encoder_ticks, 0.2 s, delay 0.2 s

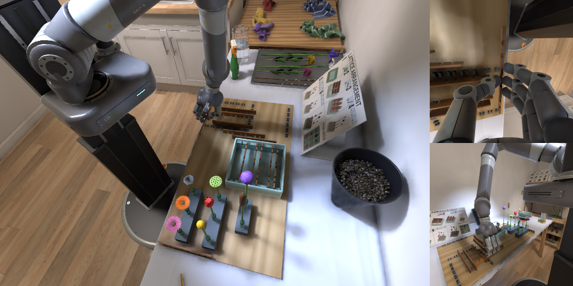R joints -46 60 20 119 -34 20 -120, 164 349 94, -25 -10 -96, -90 -34 27, 0, tips 0 -12 176, 30 11 178, 0 11 178, -30 11 178. Torso joints 927. Base. Camera 682 -148 835, -42 42 -80, 79 60 -10
1527,2730,2277,3402,1666,2277,688,0,0,-12,176,30,11,178,0,11,178,-30,11,178,927,0,0,2048

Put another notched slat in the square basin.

1585,2707,2273,3435,1731,2228,772,0,0,-2,172,30,5,176,0,6,176,-30,6,176,927,0,0,2048
